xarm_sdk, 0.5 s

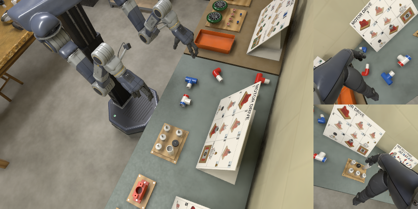R 503 -177 313, 0 0 -100, 100 0 0, 96, tips 15 -12 123, 24 105 124, 6 106 125, -10 40 67, -22 39 60. L 533 149 276, 0 0 -100, -100 0 0, 96, tips 15 12 123, 23 -106 124, 6 -106 125, -10 -40 66, -22 -39 60. Base. Camera 954 -460 1072, -40 31 -87, 80 57 -16
right.set_servo_cartesian([503.2, -176.6, 312.9, 180.0, -0.2, 89.9])
right.set_gripper_position(850)
right.move_thumb(15.0, -12.3, 123.0)
right.move_index(23.7, 105.4, 124.3)
right.move_middle(6.1, 106.3, 125.3)
right.move_ring(-9.7, 39.8, 66.6)
right.move_little(-21.6, 39.3, 59.7)
left.set_servo_cartesian([533.0, 148.9, 276.0, -180.0, 0.1, -90.0])
left.set_gripper_position(850)
left.move_thumb(15.1, 12.3, 123.0)
left.move_index(23.3, -105.5, 124.3)
left.move_middle(5.9, -106.2, 125.3)
left.move_ring(-9.8, -40.0, 66.4)
left.move_little(-21.6, -39.3, 59.7)
base.move(0.0, 0.0, 0.0)

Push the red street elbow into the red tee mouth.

right.set_servo_cartesian([505.9, -174.0, 312.0, 180.0, -0.1, 89.9])
right.move_thumb(14.9, -12.0, 123.1)
right.move_index(23.1, 105.6, 124.3)
right.move_middle(5.9, 106.3, 125.3)
right.move_ring(-9.8, 39.8, 66.4)
right.move_little(-21.5, 39.3, 59.6)
left.set_servo_cartesian([535.2, 151.0, 274.6, -180.1, 0.0, -90.0])
left.move_thumb(15.0, 12.0, 123.1)
left.move_index(23.1, -105.7, 124.2)
left.move_middle(6.0, -106.2, 125.3)
left.move_ring(-9.8, -40.0, 66.3)
left.move_little(-21.5, -39.3, 59.6)
base.move(112.4, 69.6, -8.0)
